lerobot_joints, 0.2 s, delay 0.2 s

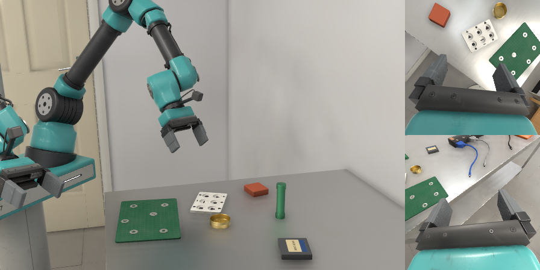R joints 2 23 137 4 -50 146, 572 -313 990, 94 3 -35, 10 -98 18, 94. L joints -3 30 107 129 -9 30, 641 142 987, 61 -19 -77, -26 -96 3, 94. Camera 1354 -868 1375, -53 80 -28, 84 55 -2
{"right_j1.pos": 2.5, "right_j2.pos": 22.5, "right_j3.pos": 137.2, "right_j4.pos": 3.7, "right_j5.pos": -50.1, "right_j6.pos": 146.3, "right_grip.pos": 100, "left_j1.pos": -3.2, "left_j2.pos": 29.7, "left_j3.pos": 107.3, "left_j4.pos": 128.7, "left_j5.pos": -8.9, "left_j6.pos": 30.2, "left_grip.pos": 100}

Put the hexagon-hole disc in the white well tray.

{"right_j1.pos": 2.5, "right_j2.pos": 22.5, "right_j3.pos": 137.2, "right_j4.pos": 3.7, "right_j5.pos": -50.1, "right_j6.pos": 146.4, "right_grip.pos": 100, "left_j1.pos": -13.1, "left_j2.pos": 34.0, "left_j3.pos": 103.9, "left_j4.pos": 145.1, "left_j5.pos": -25.7, "left_j6.pos": 12.9, "left_grip.pos": 100}
